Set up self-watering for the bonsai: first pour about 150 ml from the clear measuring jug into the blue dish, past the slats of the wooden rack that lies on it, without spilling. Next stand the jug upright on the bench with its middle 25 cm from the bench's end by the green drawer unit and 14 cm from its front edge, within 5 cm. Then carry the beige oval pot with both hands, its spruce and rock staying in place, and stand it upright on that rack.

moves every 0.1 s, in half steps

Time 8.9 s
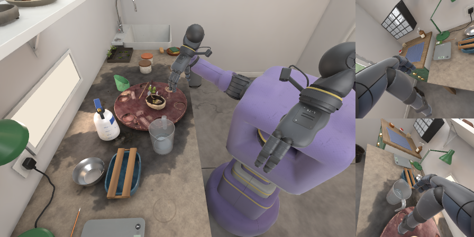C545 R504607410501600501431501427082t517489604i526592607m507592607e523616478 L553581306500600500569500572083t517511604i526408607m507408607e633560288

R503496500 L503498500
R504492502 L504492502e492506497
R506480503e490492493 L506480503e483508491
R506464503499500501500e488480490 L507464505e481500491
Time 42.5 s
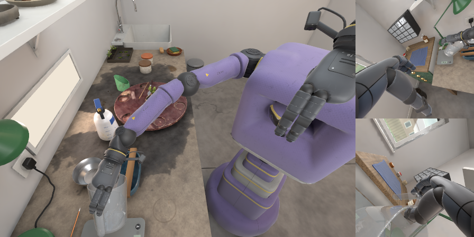C545 R446630295463575445502441419039t517513605i526568606m507568606e510592389 L553554306500600500569500573083t517511604i526408607m507408607e623552290

R506500516489500500500
R507500513489500502500t505534490m500488497
R508500512489500502500
R508500512489500500500
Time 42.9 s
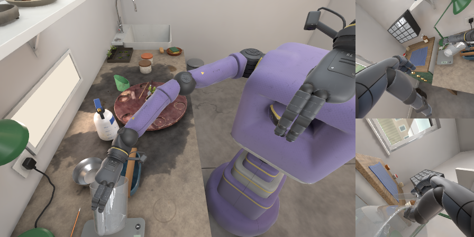C545 R446632297462569439503434425039t517513605i526567606m507567606e507595394 L553554306500600500569500573083t517511604i526408607m507408607e623552290

R507498513489500500500
R507500513489498500500
R505500514487500501500
R507498513487500501500
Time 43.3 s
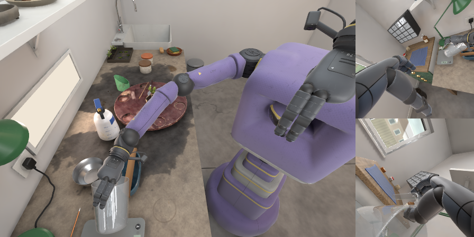C545 R446632299463563432502428431039t518513606i526567606m507567606e506599398 L553554306500600500569500573083t517511604i526408607m507408607e623552290

R507498513489500500500
R505496512489500500500
R507496510490500501500
R505496512492500500500
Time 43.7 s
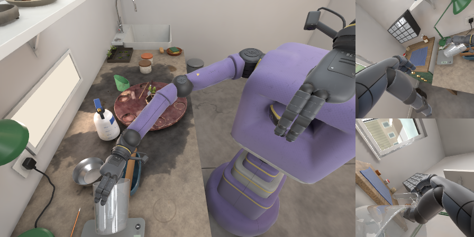C545 R446633301463558427502422437039t517513606i526567606m507567606e506603401 L553554306500600500569500573083t517511604i526408607m507408607e623552290

R505496512492500500500
R507496510492500500500
R507498510493500501500
R505496509493500501500
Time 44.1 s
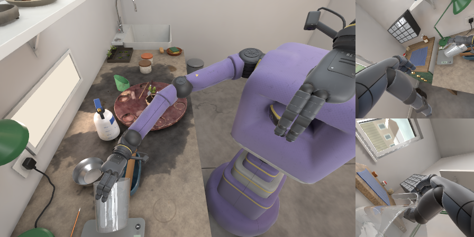C545 R446634303463553424502419442039t518513606i526567606m507567606e506605403 L553554306500600500569500573083t517511604i526408607m507408607e623552290

R504496510492500500500
R505496512492500500500
R505494512490500501500
R507492510490500501500
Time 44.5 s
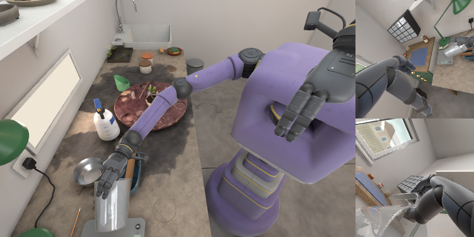C545 R446634305463548421502415447039t517513606i526567606m507567606e506608404 L553554306500600500569500573083t517511604i526408607m507408607e623552290

R507492510492500500500
R505488512492500500500
R505488512492500500500
R505488512492500500500
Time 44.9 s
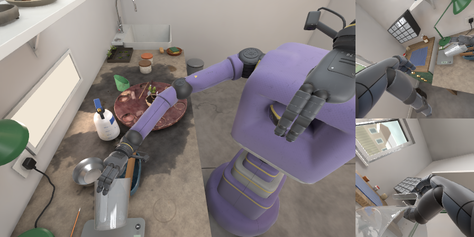C545 R446633306463544418502412452039t517513606i526567606m507567606e506609406 L553554306500600500569500573083t517511604i526408607m507408607e623552290

R507488510493500501500
R505490506496500501500t503534490i500478493
hold
hold
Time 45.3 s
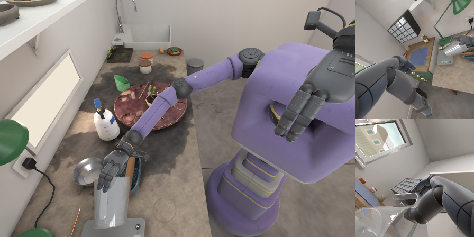C545 R446632308463541416502410456039t516513605i526567606m507567606e506610407 L553554306500600500569500573083t517511604i526408607m507408607e623552290

hold
hold
hold
R507492502
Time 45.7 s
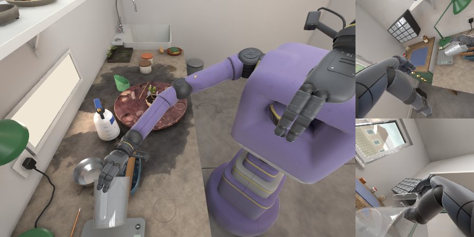C545 R446632308463541416502410456039t516513605i526567606m507567606e506610407 L553554306500600500569500573083t517511604i526408607m507408607e623552290

R508492500
hold
hold
hold
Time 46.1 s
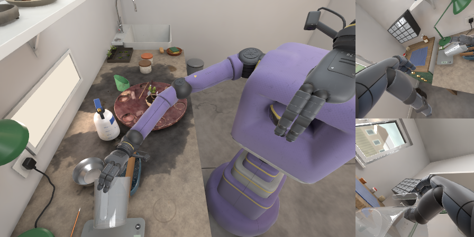C545 R446632308463541416502410456039t516513605i526567606m507567606e506610407 L553554306500600500569500573083t517511604i526408607m507408607e623552290

hold
Rt505534489
hold
hold
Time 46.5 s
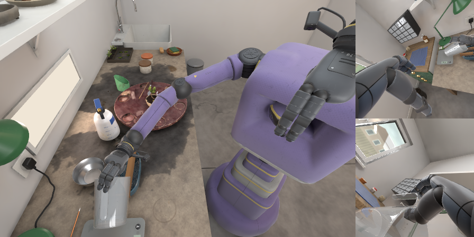C545 R446632308463541416502410456038t516513605i526567606m507567606e506610407 L553554306500600500569500573083t517511604i526408607m507408607e623552290

R504492504496500501500
R505490509493500501500
R505490512492500500500
R505490512492500500500
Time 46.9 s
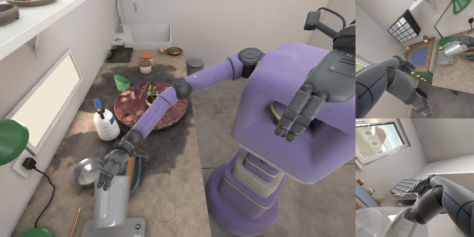C545 R446631309463538415502409458038t516513605i526567606m507567606e506611408 L553554306500600500569500573083t517511604i526408607m507408607e623552290

R505490512492500500500
R505488512492500500500
R505490509493500501500
hold
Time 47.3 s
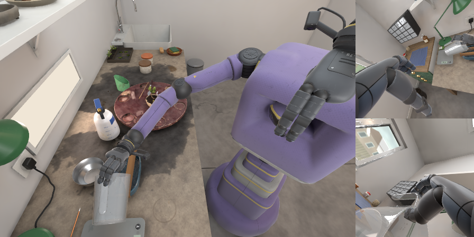C545 R446630311463533413502407464038t516513605i526567606m507567606e506612409 L553554306500600500569500573083t517511604i526408607m507408607e623552290

hold
hold
hold
hold
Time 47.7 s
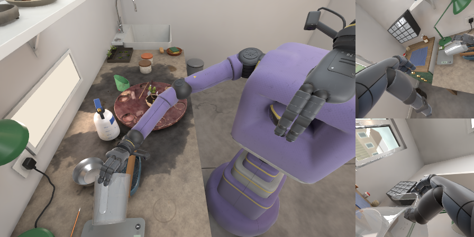C545 R446630311463532413502407465038t516513605i526567606m507567606e506612409 L553554306500600500569500573083t517511604i526408607m507408607e623552290

Rt506534490
hold
hold
hold
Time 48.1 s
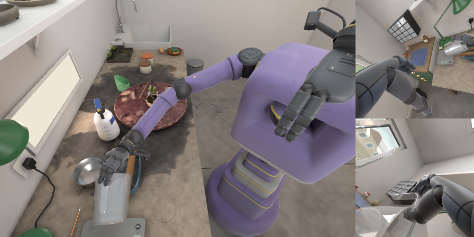C545 R446630311463532413502407465039t517513606i526567606m507567606e506612409 L553554306500600500569500573083t517511604i526408607m507408607e623552290

hold
hold
R506498495506500500500
R505504482514500501500
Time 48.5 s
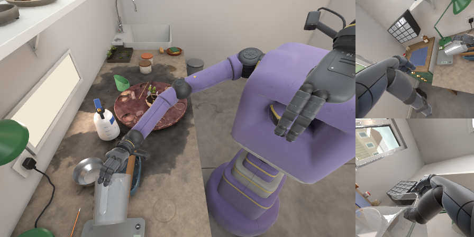C545 R446630310463534413502407463039t517513606i526567606m507567606e506612409 L553554306500600500569500573083t517511604i526408607m507408607e623552290

R507506472523500501500
R506506468528500501500
R506498468531500501500
R507486466533500500500
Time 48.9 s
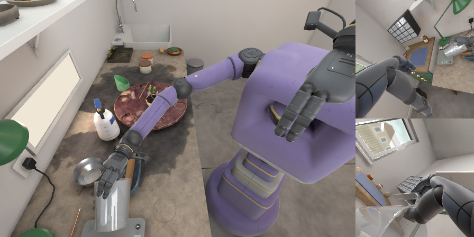C545 R447633303463551422503417445039t518513606i526567606m507567606e506607403 L553554306500600500569500573083t517511604i526408607m507408607e623552290

R505478470533500500500
R507478472531500501500
R507482478528502501500
R508484479528500501500
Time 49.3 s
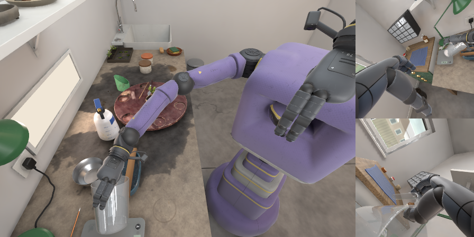C545 R447631298463566434503430428039t518513606i526567606m507567606e507596396 L553554306500600500569500573083t517511604i526408607m507408607e623552290

R505486487520500501500
R506486495
hold
hold
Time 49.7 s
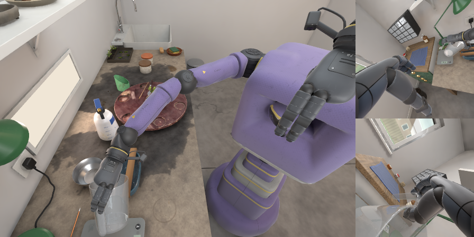C545 R447629295462572442503439421039t518513606i526567606m507567606e508592392 L553554306500600500569500573083t517511604i526408607m507408607e623552290

R506496503501500501500
R506496503
hold
Rt503534489
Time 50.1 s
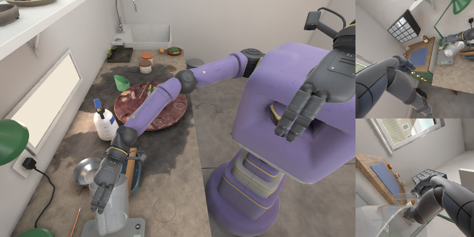C545 R447629295462573443503439421039t518513606i526567606m507567606e508592392 L553554306500600500569500573083t517511604i526408607m507408607e623552290

hold
hold
hold
hold
